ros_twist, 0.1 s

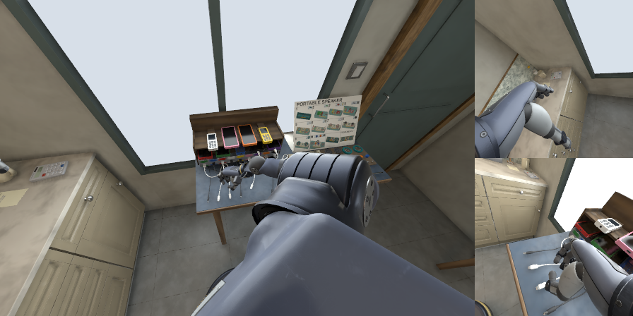R 380 -345 80, 4 30 -95, 100 -1 4, 8, tips 18 31 106, 18 64 108, 6 43 74, -10 40 66, -21 39 60. L 607 59 521, 0 0 -100, -100 0 0, 96, tips 15 12 123, 21 -106 124, 4 -106 125, -13 -107 122, -28 -104 102. Base. Head -53 50. Camera 96 -62 757, 39 -51 -76, -79 -61 0

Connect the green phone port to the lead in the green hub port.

right_twist: {linear: {x: 0.034, y: 0.072, z: -0.108}, angular: {x: 0.07, y: 0.05, z: 1.21}}
right_gripper: {position: 0.008}
right_thumb: {thumb_x: 0.000, thumb_y: 0.000, thumb_z: 0.000}
right_index: {index_x: 0.000, index_y: 0.000, index_z: 0.000}
right_middle: {middle_x: 0.000, middle_y: 0.000, middle_z: 0.000}
right_ring: {ring_x: 0.000, ring_y: 0.000, ring_z: 0.000}
right_little: {little_x: 0.000, little_y: 0.000, little_z: 0.000}
left_twist: {linear: {x: 0.000, y: 0.000, z: 0.000}, angular: {x: 0.00, y: 0.00, z: 0.00}}
left_gripper: {position: 0.096}
left_thumb: {thumb_x: 0.000, thumb_y: 0.000, thumb_z: 0.000}
left_index: {index_x: 0.000, index_y: 0.000, index_z: 0.000}
left_middle: {middle_x: 0.000, middle_y: 0.000, middle_z: 0.000}
left_ring: {ring_x: 0.000, ring_y: 0.000, ring_z: 0.000}
left_little: {little_x: 0.000, little_y: 0.000, little_z: 0.000}
cmd_vel: {linear: {x: 0.000, y: 0.000}, angular: {z: 0.00}}
head: {pan: 0.00, tilt: 0.00}
